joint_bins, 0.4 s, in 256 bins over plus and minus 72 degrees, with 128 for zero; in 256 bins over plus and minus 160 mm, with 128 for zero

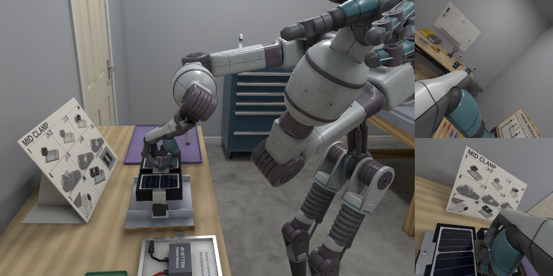R joints 94 21 -87 96 47 -108 116, 733 1 136, 0 0 -100, 68 -73 0, 1, tips 25 42 134, 27 71 135, 9 56 81. L joints 71 -4 30 130 -28 -89 57, 637 527 578, 97 7 -24, 7 -100 -1, 119, tips 21 14 152, 30 -130 154, 6 -130 154. Torso joints 527. Base. Camera 941 859 612, -36 -85 -39, -93 38 3

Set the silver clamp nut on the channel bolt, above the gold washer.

132 145 122 141 126 176 70 13 128 125 128 128 131 127 128 128 128 128 128 128 128 128 128 128 255 128 128 128 128 128 128 128 128 128 128 128 128 128
